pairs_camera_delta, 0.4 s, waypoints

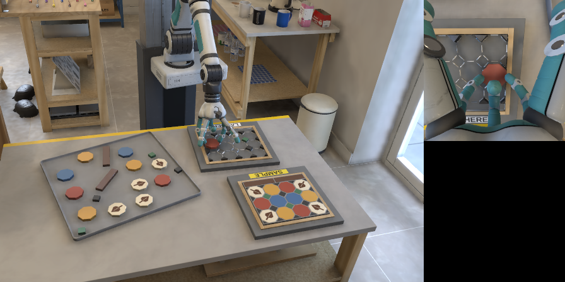R 4 -5 1578, 1 96 27, -76 -17 63, 98, tips 0 -119 127, 111 -36 130, 18 25 149, 12 -17 93, -31 -7 149. Base. Camera 969, 6 -81 -58

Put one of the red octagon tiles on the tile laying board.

position x=+0 y=+11 z=+4 rotation rx=+0.1 ry=+2.5 rz=+1.5 grip=-15 thumb thumb_x=+0 thumb_y=+0 thumb_z=+0 index index_x=+0 index_y=+0 index_z=+0 middle middle_x=-14 middle_y=-11 middle_z=-7 ring ring_x=+0 ring_y=+0 ring_z=+0 little little_x=+16 little_y=+8 little_z=-7
